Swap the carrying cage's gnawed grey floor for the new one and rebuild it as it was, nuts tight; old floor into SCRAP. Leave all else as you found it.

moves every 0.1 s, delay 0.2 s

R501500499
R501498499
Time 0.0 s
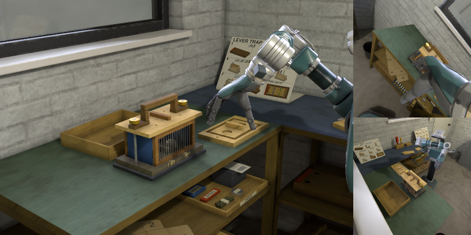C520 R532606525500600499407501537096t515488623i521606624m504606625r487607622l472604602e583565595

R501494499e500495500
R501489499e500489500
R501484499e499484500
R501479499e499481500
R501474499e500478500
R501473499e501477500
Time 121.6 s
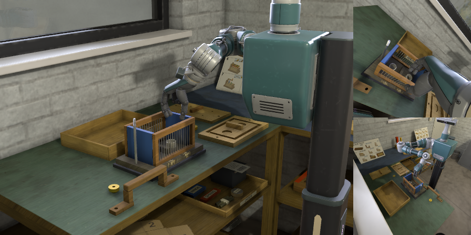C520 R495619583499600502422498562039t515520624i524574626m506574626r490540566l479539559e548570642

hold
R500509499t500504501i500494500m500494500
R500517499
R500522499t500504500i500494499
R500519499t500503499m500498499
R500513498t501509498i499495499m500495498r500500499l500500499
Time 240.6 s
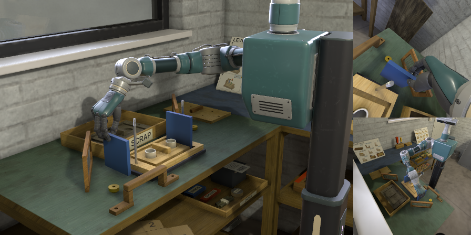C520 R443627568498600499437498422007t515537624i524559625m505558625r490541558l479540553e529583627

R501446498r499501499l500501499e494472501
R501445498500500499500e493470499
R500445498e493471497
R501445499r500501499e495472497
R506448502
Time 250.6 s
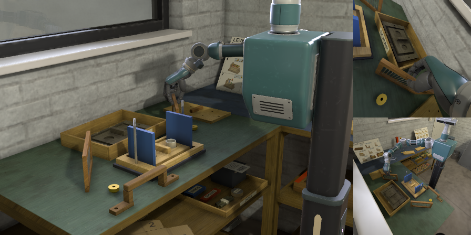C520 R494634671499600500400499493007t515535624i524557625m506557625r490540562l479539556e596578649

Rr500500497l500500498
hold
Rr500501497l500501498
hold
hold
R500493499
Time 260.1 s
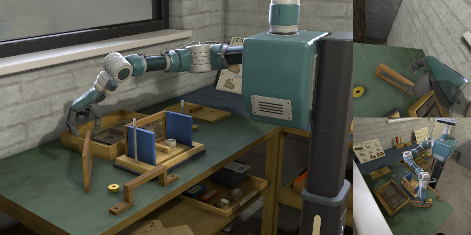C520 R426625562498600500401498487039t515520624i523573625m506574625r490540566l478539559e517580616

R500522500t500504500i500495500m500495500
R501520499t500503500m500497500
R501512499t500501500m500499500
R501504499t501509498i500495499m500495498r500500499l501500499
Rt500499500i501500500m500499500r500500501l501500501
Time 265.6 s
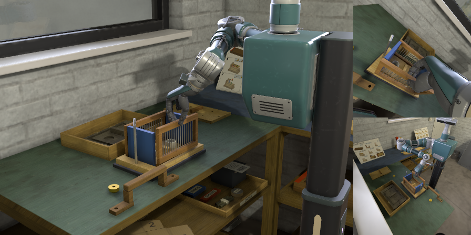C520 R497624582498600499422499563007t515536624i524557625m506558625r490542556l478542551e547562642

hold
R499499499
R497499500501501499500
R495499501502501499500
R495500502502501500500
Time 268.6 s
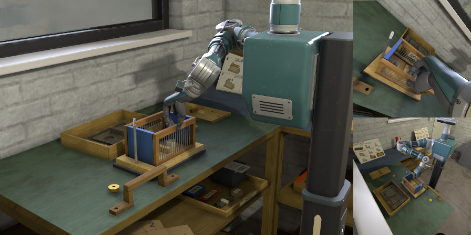C520 R494629583498600501423498564010t515533624i524559625m507559625r490542556l478542551e546565641

Rt500492500i500508500m500508500r500499502l500499501
Rt500487500i500513500m500513500r500499506l501498505
Rt500488500i500512500m500512500r500499505l500499504
Ri500508500m500508500l501498504
Rr500500502l501498503
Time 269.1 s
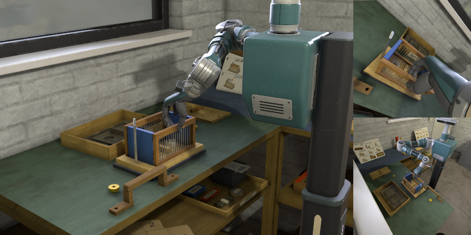C520 R494629583498600501423498564031t515524624i524570625m507570625r490540560l478540554e546565641

Rr500500502l501499503
Rr500500502
Rr500500502l500500502
Rr500500502
R500499499r500500502l500500501
R500498499
R500496499
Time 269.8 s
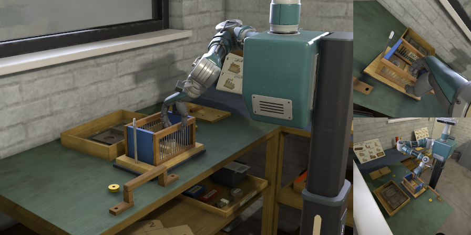C520 R494629583498600501423498564042t515518624i524575625m507575625r490540565l479539559e546565641

R500492498
R500485498
R501475500
R502465504
R503463515e525474509
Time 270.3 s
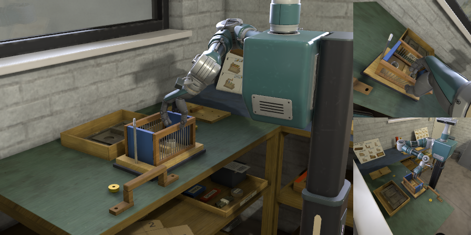C520 R494624583498600501423498564042t515518624i524575625m507575625r490540566l479539560e547561642

R506469532e545481516
R508479546e560490518
R510489554
R510496556501500500500
R510499556
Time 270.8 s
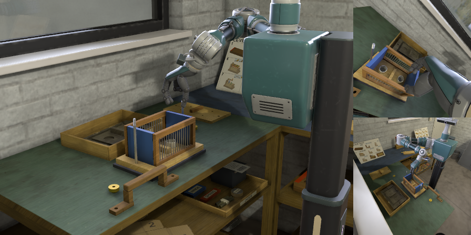C520 R497610598498600501423498564042t515518624i524575625m507575625r490540566l479539560e570554649

R510500555501501500500
R510500556
R511500556e547506495
R511500556e543505494
R510499556e534504493
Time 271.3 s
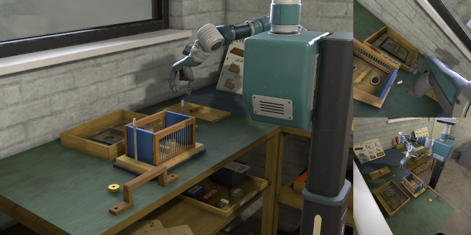C520 R502609628498600502423497564042t515518624i524575625m507575625r490540566l479539560e598559650

R510499556
R510499556501501501500
R510499556
R511499555
R511499555501500500500
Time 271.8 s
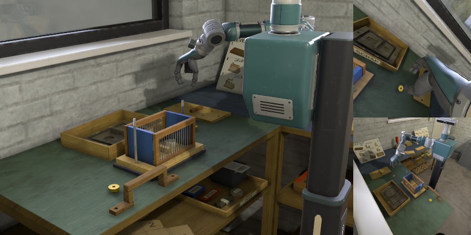C520 R507609657498600502424497565042t515518624i524575625m507575625r490540566l479539560e611561647

R510499555
R510499556
R510499556
R511499556e491497502
R510501554501501501500e487497504
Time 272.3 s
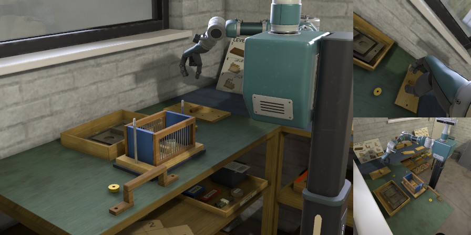C520 R512609686497600502424496565042t515518624i524575625m507575625r490540566l479539560e612562647

R510505554502501501500e483499505
R509517548e481503505
R508532538
R506546524
R503554511
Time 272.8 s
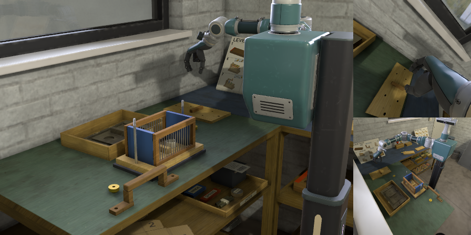C520 R517614714496600503424495565042t515518624i524575625m507575625r490540566l479539560e604562649

R502555503
R501551498
R501544497
R500534497e488512501
R500522498e489507501
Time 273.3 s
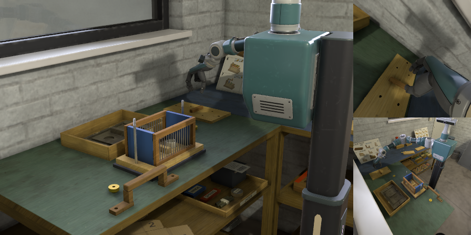C520 R518641719496600503424495565042t515518624i524575625m507575625r490540566l479539560e598570650

R500509498
hold
hold
hold
hold
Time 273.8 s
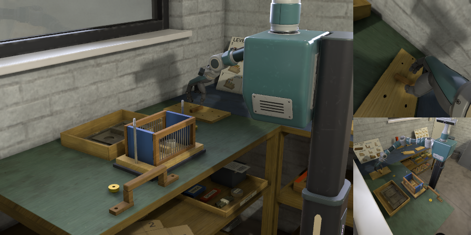C520 R518649719496600504424495565042t515518624i524575625m507575625r490540566l479539560e595572650

hold
R500498497
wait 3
R501506497t500505500i500495500m500495500
R501513497500499500500
R500517497t500505500i500495500m500495500
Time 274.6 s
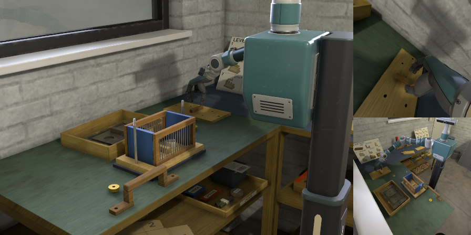C520 R518649719496600504424495565042t515518624i524575625m507575625r490540566l479539560e596572650

R500515498t500501500i500499500m500499500
R500510497t501509498i499495499m499495498r500500499l500500499
Rt500501500i500499500m500499500r499500500l500501500
Rt501509498i500495499m500495499r500500499l500500499
Rt499497501i500501500m500501501r500500501l500500501
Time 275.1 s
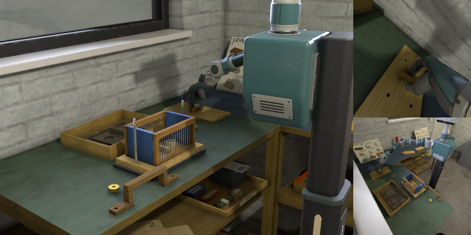C520 R518656719496600503424495565026t515527623i523568625m506568624r490540565l479539559e593575650

Rt500499501i500499501m500499501
Rt499501501i500497501m500497501
R500499498m500495500
Rt500505500i500494500m500494500
R500500497t500504500i500494500m500495500
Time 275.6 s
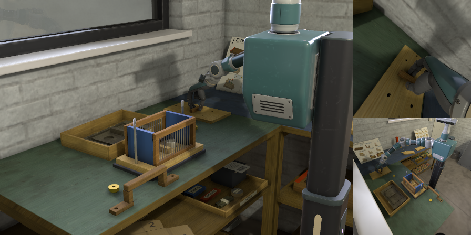C520 R518656719496600503424495565022t515529624i524565626m506565626r490540566l478539560e593575650

Rt500504500i500494500m500495500
Rt500503499i500497499m500498499
Rt501510497i499495498m500495498r500500498l501500498
Rt502518494i498492497m499493496r500500497
R501499498t502520493i498491496m499492496r500500497l501500497
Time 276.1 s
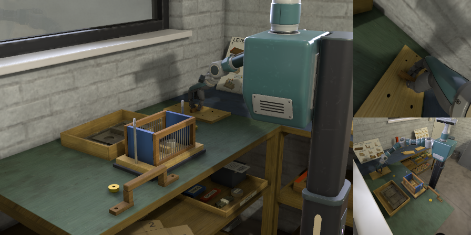C520 R518657719496600503424495565014t515531624i524560626m506560626r490540566l478539560e593575650

Rt502520493i498489496m499490496r500500497l501500497
Rr500500497
R500497498r500500497l501500498
R500492498r500500497l500500498
R500485498
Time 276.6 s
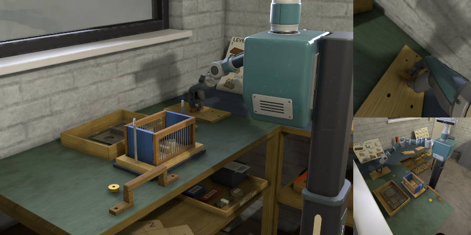C520 R518657719496600503424495565011t515533624i523559625m506559625r490540561l479539556e593575650

R500476497r500501497l500500498
R500468497
R500460497
R499454497r499501499l500501499
R497451491
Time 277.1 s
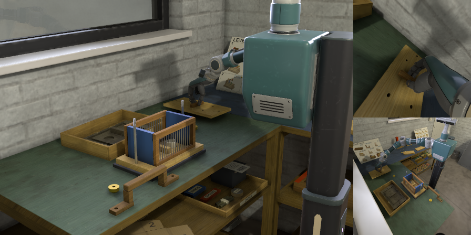C520 R518647719496600504424495565011t515533624i523559625m506559625r490541558l479539553e598571650

R495452486
R492460480500498500500i499490497r500501499l500501499e509487499
R490470477500495500500e506490500
R489480474500489500500e504495499
R488486472499483500500e502499500
